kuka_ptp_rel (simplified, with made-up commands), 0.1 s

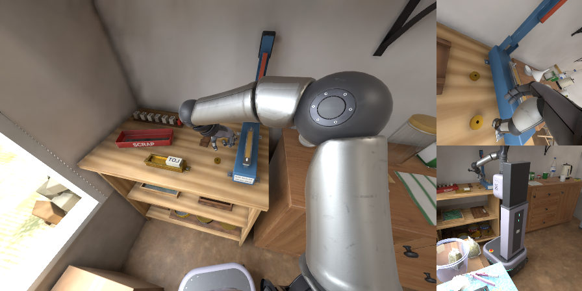R joints 140 6 41 93 -65 -84 129, 501 -72 893, 0 0 -100, 30 -95 0, 41, tips 13 13 104, 20 66 105, 5 67 105, -8 34 55. Torso joints 607. Base. Head -7 46. Camera 131 -11 1282, 69 -8 -72, -12 -99 0

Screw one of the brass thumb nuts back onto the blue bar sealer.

PTP_REL {A1 -0.48, A2 -0.34, A3 -0.04, A4 1.19, A5 -1.57, A6 2.23, A7 -0.56}
GRIP(41.5)
SET_index({index_x 0.0, index_y 1.6, index_z 0.0})
